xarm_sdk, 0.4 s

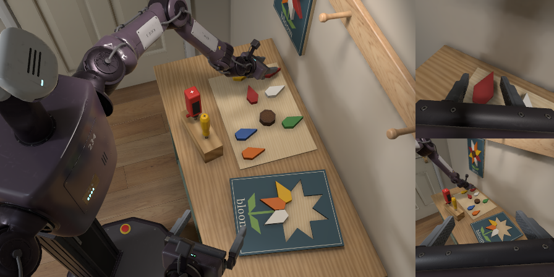R 424 -52 487, 14 91 -39, 99 -10 14, 110. L 411 753 61, 47 67 -57, 82 -58 0, 56. Base. Camera 525 -348 1340, -17 49 -86, 96 26 -4
right.set_servo_cartesian([423.6, -52.1, 487.2, 160.8, -65.6, 102.1])
right.set_gripper_position(850)
left.set_servo_cartesian([410.5, 753.4, 61.4, -179.9, -55.1, 54.6])
left.set_gripper_position(430)
base.move(0.0, 0.0, 0.0)

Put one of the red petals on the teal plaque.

right.set_servo_cartesian([423.8, -51.9, 487.1, 160.8, -65.6, 102.1])
left.set_servo_cartesian([412.4, 753.7, 35.1, -180.4, -55.0, 54.6])
left.set_gripper_position(121)
base.move(0.1, 0.0, 0.0)
